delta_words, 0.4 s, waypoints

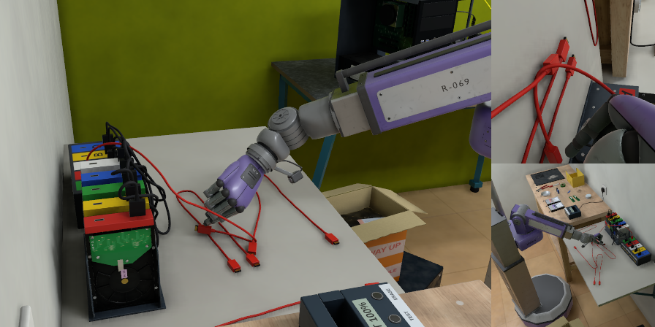R -58 566 944, -72 68 13, -14 5 -99, 0, tips 15 34 122, 16 62 122, 7 36 87, -9 31 78, -19 32 71. Base. Camera 604, 1 43 90, 100 -2 0

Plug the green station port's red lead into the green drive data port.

R left 5 down 9 away 6 ccw 1 close 1t500500500i500500500m500500500r499500500l500500500 B500500500
